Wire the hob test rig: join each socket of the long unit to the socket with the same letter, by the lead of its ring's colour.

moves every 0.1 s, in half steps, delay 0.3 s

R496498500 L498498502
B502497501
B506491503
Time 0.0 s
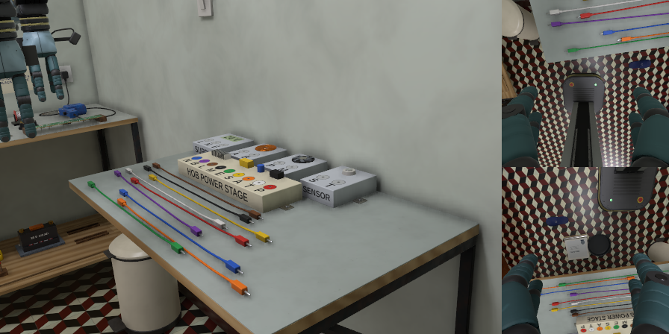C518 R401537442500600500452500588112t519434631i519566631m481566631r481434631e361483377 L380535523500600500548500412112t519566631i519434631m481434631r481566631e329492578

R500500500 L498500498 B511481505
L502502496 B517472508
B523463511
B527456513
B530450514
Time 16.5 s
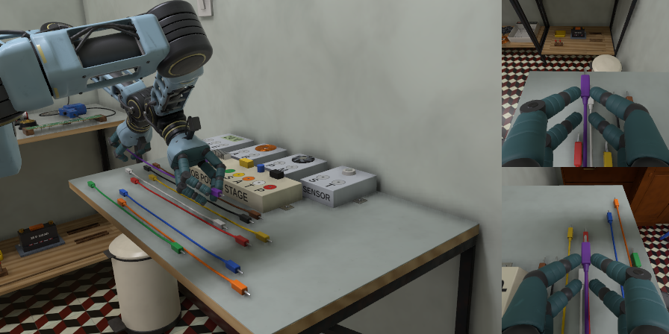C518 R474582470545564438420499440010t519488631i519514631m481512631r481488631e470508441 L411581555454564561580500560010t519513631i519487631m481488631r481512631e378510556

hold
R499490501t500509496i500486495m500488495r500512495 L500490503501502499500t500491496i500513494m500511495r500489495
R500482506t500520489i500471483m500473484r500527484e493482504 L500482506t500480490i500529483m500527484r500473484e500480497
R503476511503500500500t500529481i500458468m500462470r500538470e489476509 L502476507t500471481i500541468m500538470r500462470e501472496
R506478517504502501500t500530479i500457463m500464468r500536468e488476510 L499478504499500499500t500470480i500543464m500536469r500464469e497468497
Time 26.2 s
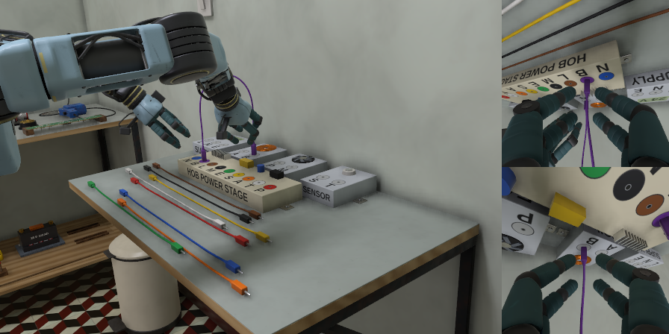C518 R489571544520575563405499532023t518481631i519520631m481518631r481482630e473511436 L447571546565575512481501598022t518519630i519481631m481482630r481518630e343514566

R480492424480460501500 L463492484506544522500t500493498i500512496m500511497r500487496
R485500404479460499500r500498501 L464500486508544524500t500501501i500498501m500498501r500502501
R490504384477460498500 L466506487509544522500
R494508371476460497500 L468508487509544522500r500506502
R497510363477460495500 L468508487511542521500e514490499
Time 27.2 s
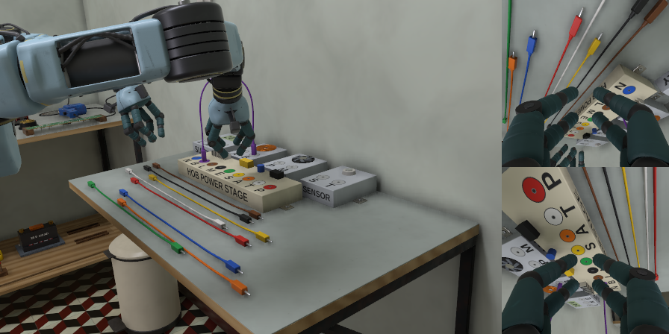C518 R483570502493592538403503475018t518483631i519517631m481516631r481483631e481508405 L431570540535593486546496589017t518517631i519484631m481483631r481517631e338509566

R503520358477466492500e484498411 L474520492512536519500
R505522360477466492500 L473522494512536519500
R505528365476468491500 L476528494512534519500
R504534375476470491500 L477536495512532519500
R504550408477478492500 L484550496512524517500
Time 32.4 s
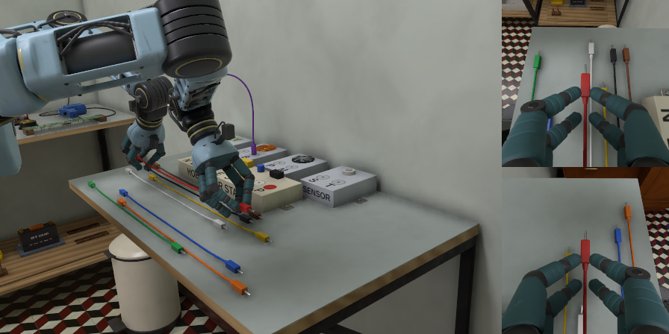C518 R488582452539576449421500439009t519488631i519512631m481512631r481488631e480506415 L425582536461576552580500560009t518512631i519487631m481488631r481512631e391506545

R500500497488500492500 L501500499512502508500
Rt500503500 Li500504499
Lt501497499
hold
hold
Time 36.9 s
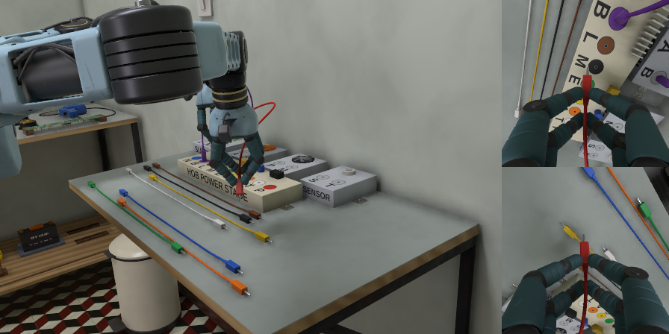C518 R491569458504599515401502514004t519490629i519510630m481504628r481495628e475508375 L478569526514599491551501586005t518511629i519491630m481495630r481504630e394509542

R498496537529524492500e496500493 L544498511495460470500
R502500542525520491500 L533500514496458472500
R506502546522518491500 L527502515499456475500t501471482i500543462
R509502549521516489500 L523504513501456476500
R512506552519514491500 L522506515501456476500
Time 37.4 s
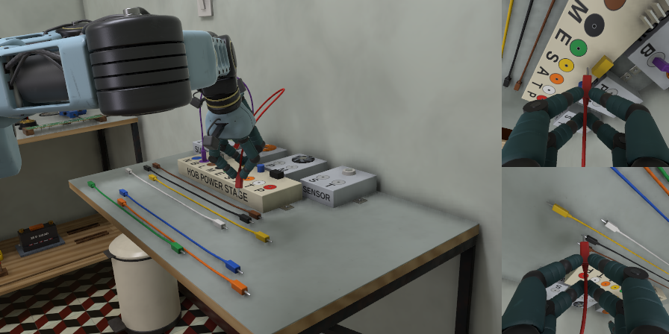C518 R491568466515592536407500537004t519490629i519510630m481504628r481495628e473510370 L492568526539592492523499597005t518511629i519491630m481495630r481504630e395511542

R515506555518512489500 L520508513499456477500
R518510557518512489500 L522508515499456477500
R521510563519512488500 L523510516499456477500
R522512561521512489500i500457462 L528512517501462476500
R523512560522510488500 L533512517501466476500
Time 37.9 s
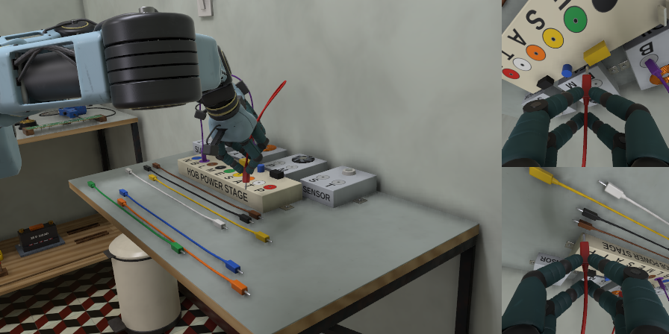C518 R494569476525585546411501546004t519490629i519510630m481504628r481495628e475510374 L497569530553585506493498600005t519511629i519491630m481495630r481504630e394510543

R527514556524510489500 L539514520501474476500
R529516551525508491500 L546516521501478479500
R527514544524506492500e508518527 L545516522501484482500e526526464
R522512535520502494500 L539514517501490484500
R513508521513500495500 L524508512501494487500
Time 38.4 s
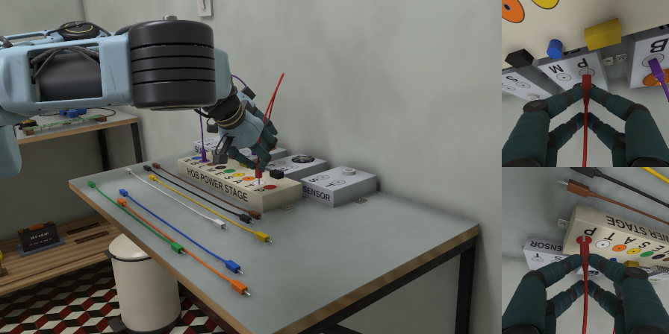C518 R501572490535574557416499554004t519490629i519510630m481504628r481495628e479513384 L506572534563574521467501594005t519511629i519491630m481495630r481504630e398512538

R506504511
R500500503503500497500
R499498501
hold
hold
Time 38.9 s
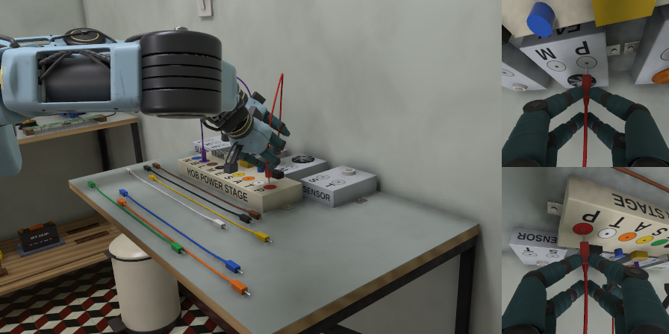C518 R504574495538568563416496555004t519490629i519510630m481504628r481495628e480516386 L512574537568569525463504593005t519511629i519491630m481495630r481504630e401515534

hold
hold
R496498502 L494498500
hold
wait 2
R496500499 L496498499503500497500
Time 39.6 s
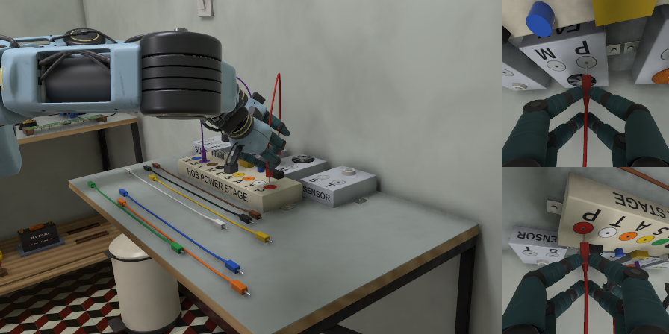C518 R504574495538567563416496555004t519490629i519510630m481504628r481495628e480516386 L512574537568569525463504593005t519511629i519491630m481495630r481504630e401515534

L496498499504500493500
R497502497501500499500 L497500497505500491500i501543461
R499506499 L497504497505500491500
R499508499 L497508497e497516503
R497510500e502506504 L496512499503500497500e497524503
R497512500e503504506 L494512500
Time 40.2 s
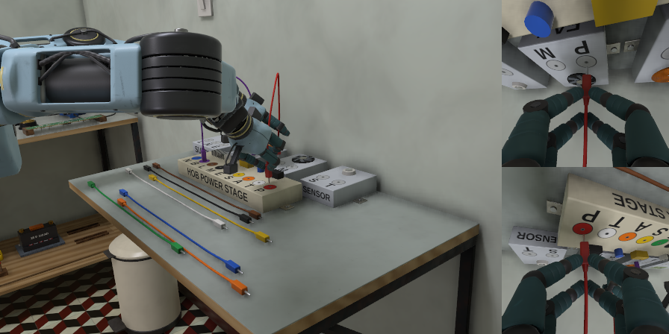C518 R504574495538567563416496555004t519490629i519510630m481504628r481495628e480516386 L512574537570566526463503593005t519511629i519491630m481495630r481504630e400515535

R496512502 L496512499
R497508500 L496508499
hold
hold
hold
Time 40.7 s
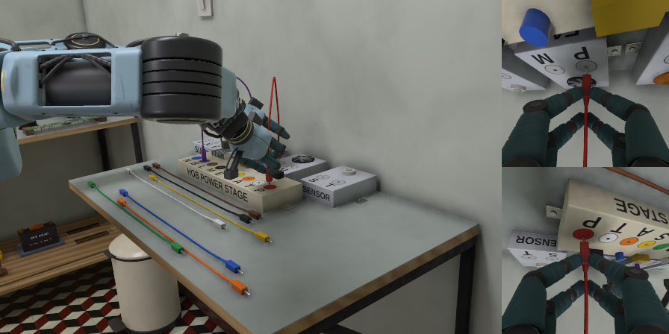C518 R504576495539567564416496555004t519490629i519510630m481504628r481495628e480517386 L512576536571564527463502593005t519511629i519491630m481495630r481504630e400518535

hold
Rt500528482i500456461
Lt499472483i501543461
R499502501500502503500 L499504501
R501504501499502504500 L499508501499500501500
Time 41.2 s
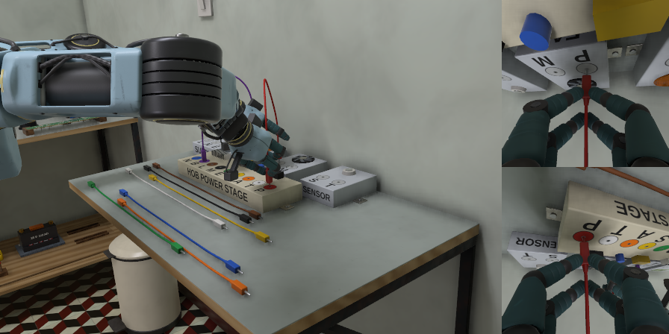C518 R504577495539567564416497555004t519490629i519510630m481504628r481495628e480517387 L512577536572564527463502593005t519511629i519491630m481495630r481504630e400518535

R503512503 L500514503
R503518503500500503500 L502522504
R502526504 L503528506
R502528504 L503530506
R502526504 L503528506
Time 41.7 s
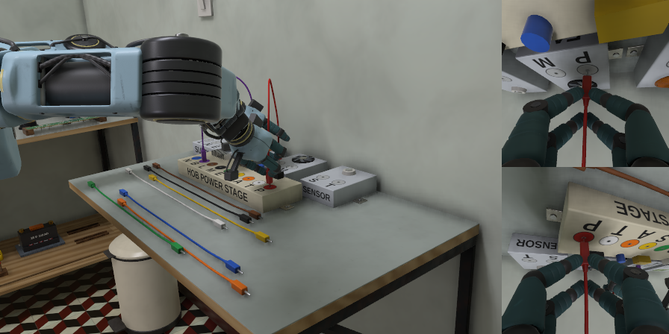C518 R505577494538568563417495555004t519490629i519510630m481504628r481495628e480517387 L512577536571565527463503593004t518511629i519491630m481495630r481504630e400519535

Lt501471481i500542463
hold
Rt500529481i500457463
hold
hold
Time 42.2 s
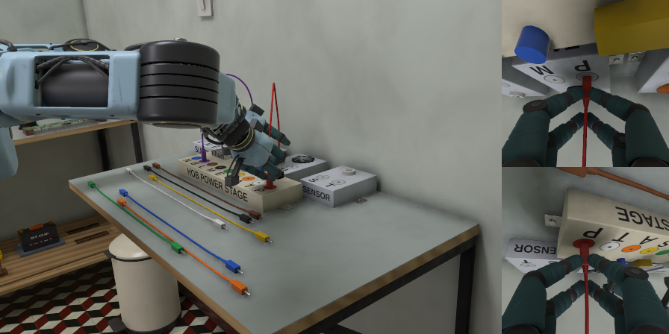C518 R505580495538567564417495555004t518490629i519510630m481504628r481495628e480519388 L512580536571565527463503593004t517511629i519491630m481495630r481504630e401521533

R504512504t501517491i500472483m500477485r500523485 L504514504t501483491i500527483m500526483r500474482
R503508503t500502499i500497499m500498499r500502499 L504510504t500498499i500503499m500503499r500497499
R503506503t500498500i500502500m500502500r500498500 L503506503t500502500i500498500m500498500r500502500
R500502500t500499500i500501500m500501500r500499500 L499502501t500501500i500499500m500499500r500501500
R488496486t500498500i500502499m500502499r500498499 L481498494500500500500t500502500i500498499m500498499r500502499
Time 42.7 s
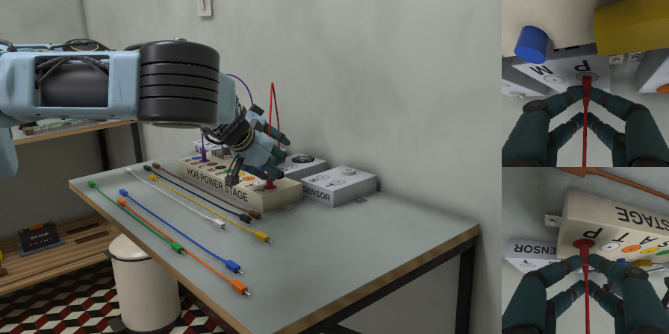C518 R505580495538568563417495555005t518490629i519510630m481504628r481495628e480519388 L512580536571565527463503593005t518511629i519491630m481495630r481504630e401521533

R473486464t500495500i500504499m500505500r500495500e490494464 L457488485t500504500i500496499m500495499r500505499
R458468445t501493501i500506499m500510501r500491501e484486444 L434470474t500509501i500492500m500489500r500512500e462482555
R452452434499496499500i500506500m500510502r500490502 L424452470500504503500t501507502i500493501e451488564
R452446434492488500500i500504501m500509502r500492502 L430442473497514509500t501502502m500492501r500509501e447486563
R454450438485476502500t500499501m500505501 L440444477496526516500
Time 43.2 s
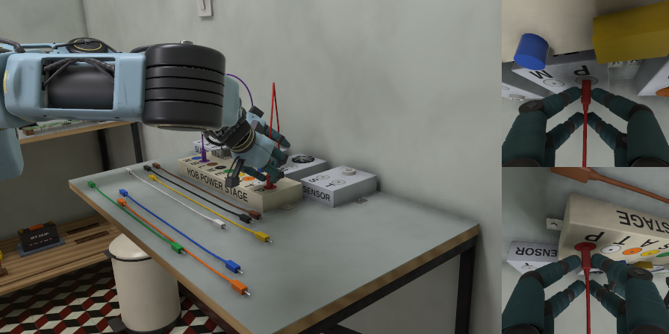C518 R503580492537568563417494555014t518485629i519515630m481509629r481490628e479518382 L509580535571565527463502593014t518516629i519486630m481490630r481509630e398518538

R460458446479468505500t500499501m500503501r500497501 L451454482497534521500
R466466457476464505500 L461466483497538527500
R472474471476462505500 L465474484497540527500
R478482480476462505500t500501500i500499500 L467480483497540527500t500499500i500501500r500499500
R485488489476462505500t500506498i500490497m500491497r500509497 L458486486500540527500t500494498i500507498m500507498r500492498
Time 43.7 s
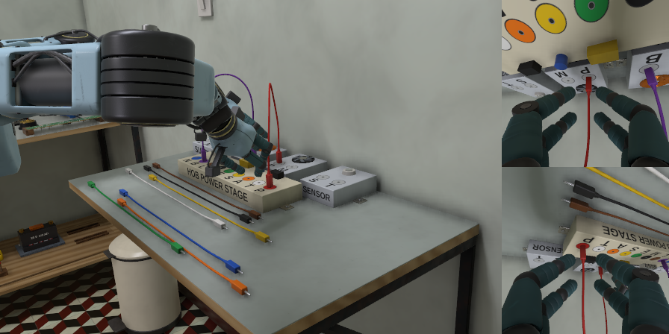C518 R494570478529574561410498544024t518480631i519521631m481520631r481481631e473513369 L496570530567572516476501597024t519520631i519480631m481481631r481520631e388513549

R489492498477462504500t500503500i500497500m500497500r500502500 L450492489502540527500t500498500i500503500m500502500r500497500
R490498505479460502500t500507498i500488496m500488496r500512496 L436498504504542525500t500494498i500509497m500509497r500490497
R492502509477460501500t500498501i500501501m500502501r500498501 L423502518505542524500t500501501i500498501m500498501r500501501
R493506510479460499500t500498501i500502501 L411506534506542522500i500498501m500498501r500502501
R493508510479460497500i500505502m500505502 L403508546508544521500
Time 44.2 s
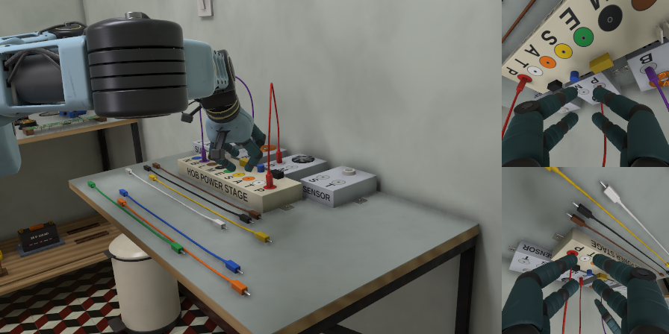C518 R490567475510584553402501518016t518484630i519515630m481515630r481485630e474511371 L487567526554584499504499600016t519516631i519484630m481484630r481515630e385510552

R493510510480460495500 L396510556509544519500
R492510509480462495500r500499501 L393512562509544519500e429498535
R492512509480462495500e516486556 L389514566509544519500r500501500
R492514509479462494500 L388514571509542519500
R493516510479462494500 L385514573509542519500
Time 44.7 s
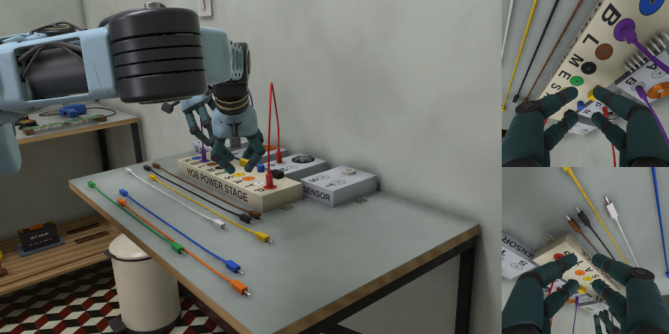C518 R489569476498591541401502489018t518483631i519516631m481517631r481483631e477509380 L468569534539592490535496594018t519517631i519483631m481483631r481516631e371511560

R493516510480462492500 L385518576511542521500
R493520510480462492500 L385520576512542519500
R493522507480464492500 L389524575512540519500
R492530506480466492500 L392530572512538519500
R492536506480468492500 L402536567512534519500
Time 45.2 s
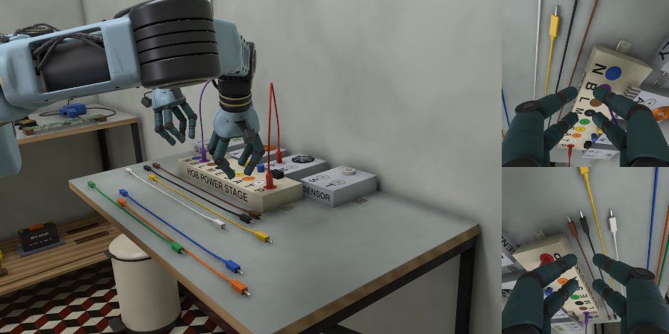C518 R488572478492596526407503464018t518483631i519517631m481517631r481483631e480507389 L447572548524596487559496580018t519517631i519483631m481483631r481517631e358511564

R495552506483478492500 L428552551511526518500
R497562503486486492500 L457562528510516515500
R497562500490494493500 L482562511
R499550499 L494550500506502505500
R497530497497500497500 L499530499
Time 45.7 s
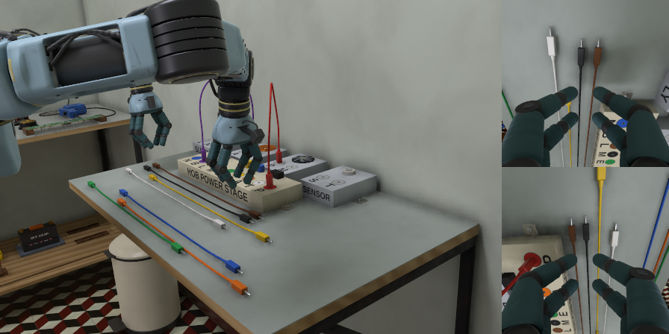C518 R486581480493599509419500441018t518483631i519517631m481517631r481483631e481508401 L425581563508599491579499561018t519517631i519483631m481483631r481517631e345514566

hold
hold
R499500499
hold
hold
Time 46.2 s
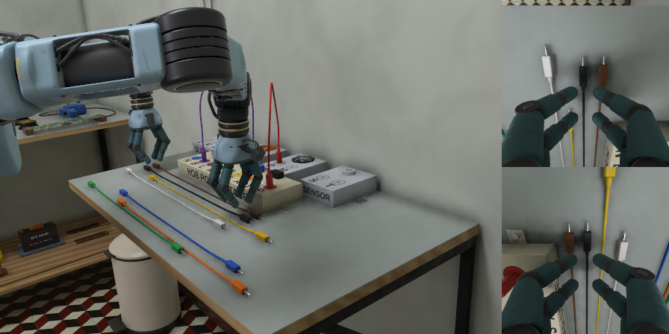C518 R486589480496600505420500440018t518483631i519517631m481517631r481483631e482510404 L424589564504600494580500559018t519517631i519483631m481483631r481517631e347516566

hold
hold
R500498497 L500498497
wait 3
R497514494 L497514494e506500500
R494528492501502499500t500505500i500495500m500495500r500505500 L494526492t500495500i500504500m500504500r500495500e507504501
R494536492t500501500i500498500m500499500r500502500 L494534492e508506500
R496532493t500504500i500496500m500496500r500504500 L496530493i500504500m500504500
R496524496t500501499r500502499 L496524496t500498499r500498499
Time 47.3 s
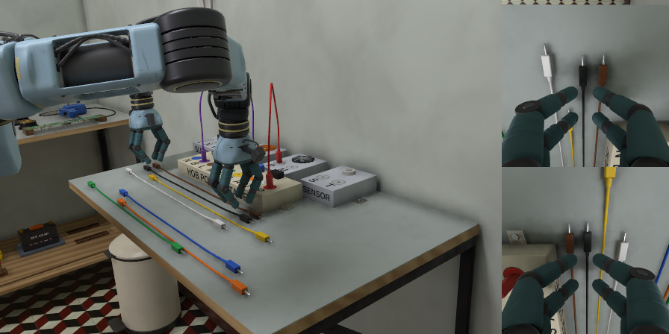C518 R486589479496600505420500440018t518483631i519517631m481517631r481483631e482510404 L424589564504600494580500559018t519517631i519483631m481483631r481517631e347516566

R496518496t500503500r500502500 L497518497m500502500r500499500
Rt500501500r500502500 L497514497i500501500
Rr500501500 L499508499
R499502499501500501500 Lr500499500
hold
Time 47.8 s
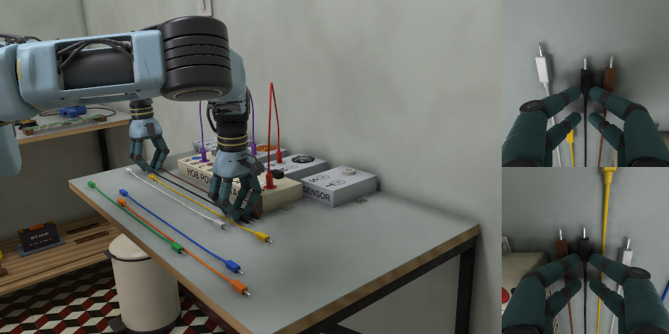C518 R486596478496600505420500441010t518487631i519513631m481513631r481487631e482513404 L423596563504600495580500559010t519512631i519487631m481488631r481512631e348517566

hold
L499502499500500500500
R499494499497500497500 L500494497503500503500
R497480497491500495500 L500480494509500505500
R497466494484500491500e497470527 L501466490515500511500
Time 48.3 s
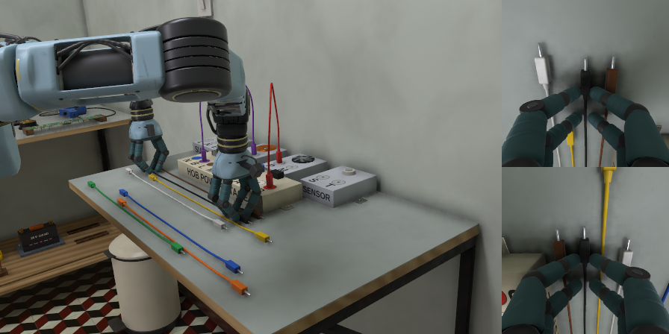C518 R486596478496600506420500441010t518487631i519512631m481512631r481488631e482513404 L423596563504600495580500559010t519512631i519487631m481488631r481511631e348517566

R495458490478500485500t500502499i500498499m500499499r500501499e496464534 L498458485523500516500i500502499
R494458486472500480500 L498458479528500520500
R494462483467500477500m500499500r500501500 L498462473532500524500
R494468478464500474500t500501500 L499466469535500527500
R493472472462500473500 L499470466538500527500
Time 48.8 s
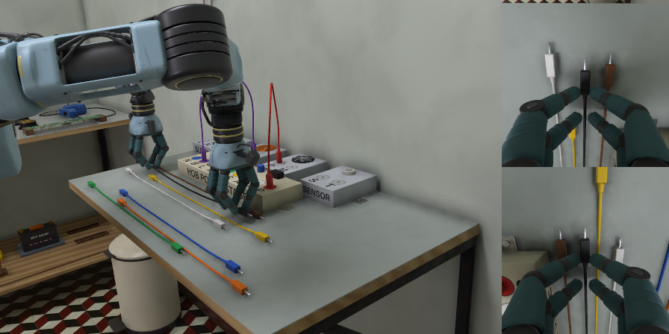C518 R485590477504600494420500440009t518487631i519513631m481512630r481489630e481508408 L423590561495600506580500559010t519512631i519487631m481488631r481511631e352514566

R493474469461500472500 L496476463538500527500
R493480466461500472500 L494480462538500527500
R492484465464500472500 L493484461538500527500
R493488463464500472500 L494486459538500527500
R494490462464500472500 L494490459538500527500
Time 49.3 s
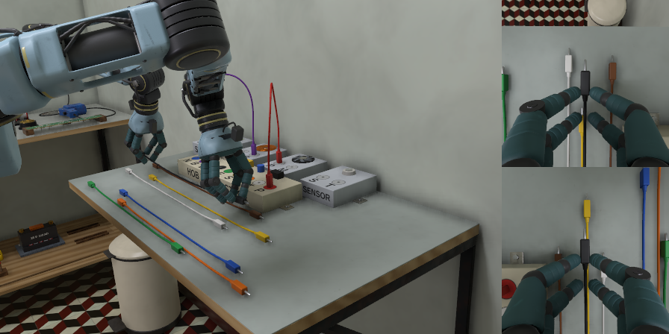C518 R485584472521593471420499441010t518487631i519513631m481511631r481489631e479503416 L422584556479593529580500560010t519512631i519487631m481488631r481511631e363510563

R494494462462500473500 L496494461535500527500e584498447
R495496465467500474500 L493498463532500524500e579494445
R495500468471500478500 L493498469529500522500e565490448
R495500473477500484500 L493500475522500518500e552498456
R496500480483500486500 L495500482517498514500e540498463
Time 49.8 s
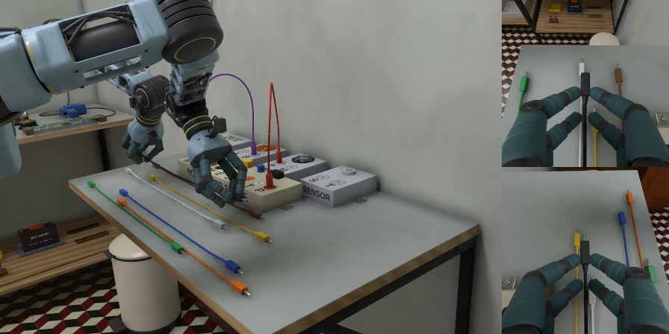C518 R484582463540574446420500441010t518487631i519513631m481511631r481489631e475502428 L421582547460574554580500560010t519512631i519487631m481488631r481511631e383508553

R498500487488500492500 L495500487512498508500e527498474
R498500493
L498500496501500501500
hold
hold
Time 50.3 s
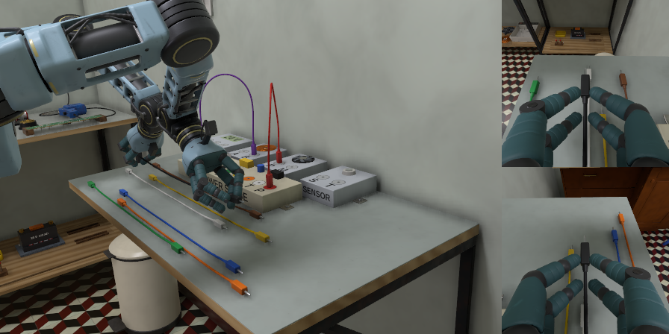C518 R484582459546563438420500441010t518487631i519513631m481511631r481489631e474503432 L420582544454563562580500560010t519512631i519487631m481488631r481511631e391507545

hold
L497498500
hold
R500494500t500509496i500487495m500489495r500512495 L500494500t500492497i500513495m500512495r500488495
R504486498t500520490i500471484m500473484r500528484 L504486501t500481491i500529484m500528484r500472484
R508480500t500529481i500459468m500462469r500538469 L508480500t500471482i500541469m500539470r500461469
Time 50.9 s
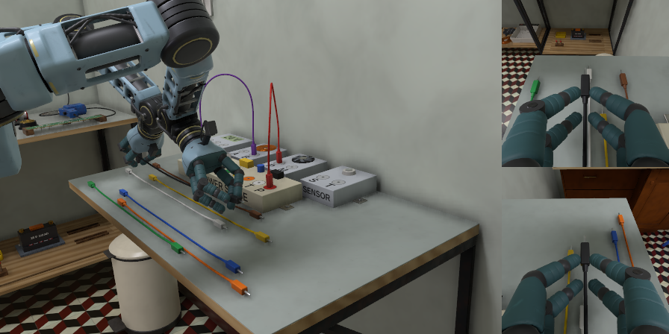C518 R484582459546563438420500441010t518487631i519513631m481511631r481489631e474503432 L420582544453563562580500560010t519512631i519487631m481488631r481511631e391507545

R514478502500498500500t500531479i500457464m500463467r500537467 L513478498499500499500t500470480i500543464m500537468r500463467e505484491
R519480506504498501500i500457463 L515480495496498496500t500470479i500543463m500537467e505476488
R522484512510498507500t500529481 L515482492491496492500t500470480e503476491
R522488515516498512500 L514486488485492486500t500471481e490480505
R523488516522498518500 L512488487478488482500e479486516
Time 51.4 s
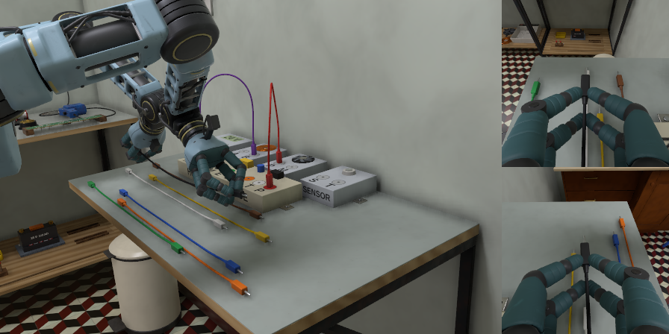C518 R486579459546563438420500440004t518490629i519511630m481505628r481496628e474501431 L422579544454563562580500560005t519510629i519489630m481495628r481504628e391506545

R523488516528498520500 L512488487472484477500
R523488519532498524500 L512488487469482474500
R523488519533498526500 L514486485469482471500
R525488520535498527500 L514488485468482470500
R528488520536500526500 L515488484469482469500
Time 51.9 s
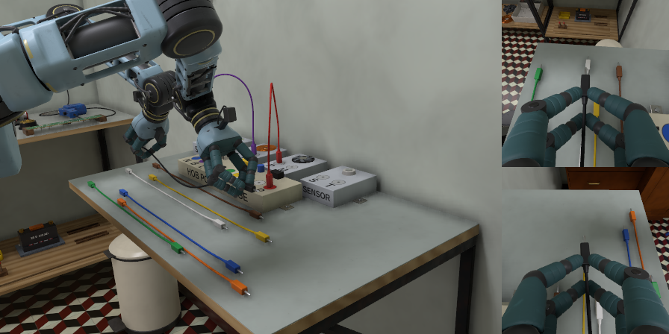C518 R491577463538578450421499439004t518490629i519511630m481505628r481496628e477499423 L425576541458578547574500567005t519509629i519489630m481495628r481505628e387501548

R532486522536500526500 L516486482471480467500
R535486524535502524500 L521486481473478467500
R541484527533504523500e506508467 L525484476475476466500e463512525
R544484530533506523500 L530484473479472467500
R546482529530506520500 L532486472482468467500
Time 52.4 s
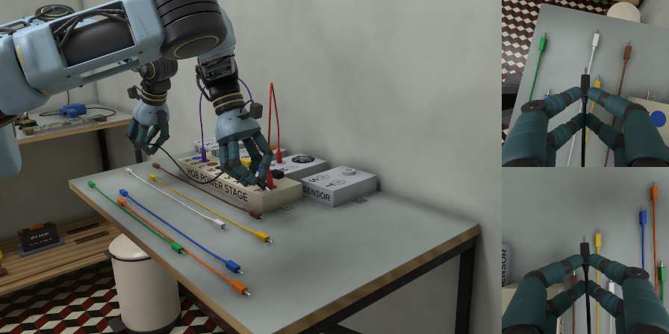C518 R497575468521594472421499439004t518490629i519511630m481505628r481496628e479500411 L430574537473594523564499577005t519509629i519489630m481495628r481505628e377500555

R545482528529506519500 L534486472485466469500
R545484528528508517500 L534486472485466469500
R542484528528508517500 L536484473486464471500
R541484530526508516500 L536486473488462472500
R541486530523508516500 L534486475489462471500
